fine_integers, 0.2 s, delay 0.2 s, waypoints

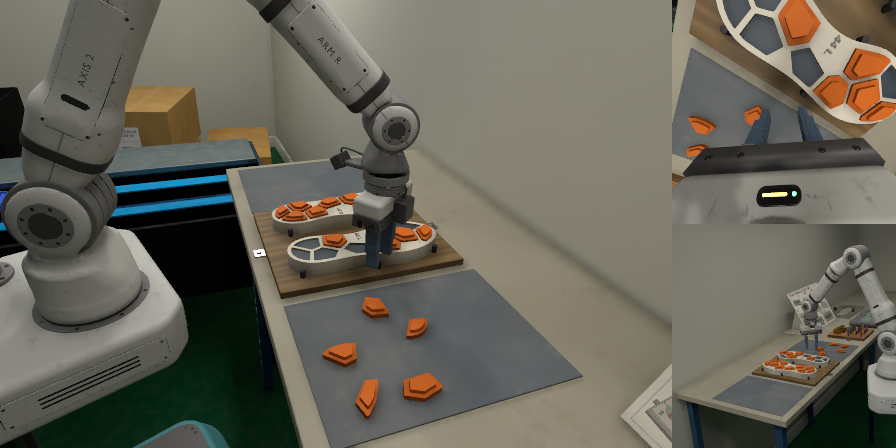R 459 -228 55, 0 1 -100, 95 32 1, 39. Base. Camera 27 -656 456, 54 68 -50, 79 -61 2
45895,-22794,5516,18265,25558,124,3901,0,0,0

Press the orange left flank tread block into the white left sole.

41388,-27158,2997,13288,28406,-37,3901,-3,0,-7
